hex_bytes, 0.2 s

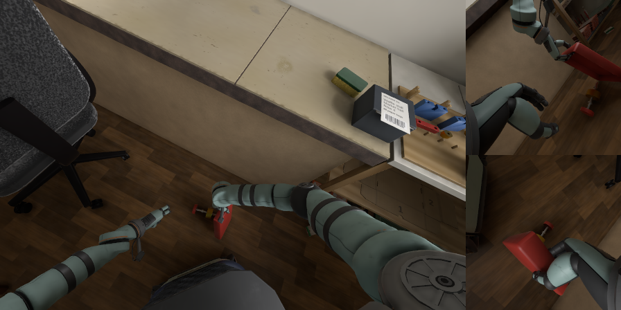R 116 813 133, 62 74 -27, -66 68 33, 3, tips 13 28 103, 18 45 105, 5 43 102. L -143 787 101, 17 97 20, -63 26 -74, 35, tips 12 -15 104, 18 -63 105, 4 -63 105. Base. Head -22 36. Camera 1056, 16 88 45, 98 -18 0

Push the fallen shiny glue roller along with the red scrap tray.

8178407C9800800800FFF8008008008008008008008008008008008008008008008F6800800800800800800800800800800800800800800
